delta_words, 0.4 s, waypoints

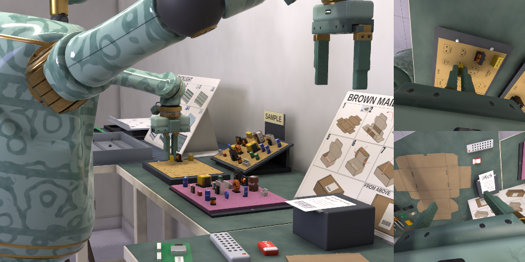R 228 51 938, 0 100 0, -28 0 96, 110. L -80 326 1749, 0 100 1, 93 0 37, 9. Base. Camera 374, 0 14 99, 100 0 0

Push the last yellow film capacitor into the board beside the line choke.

R right 0 L down 8 near 1 tipaway 0 close 9 B500500500
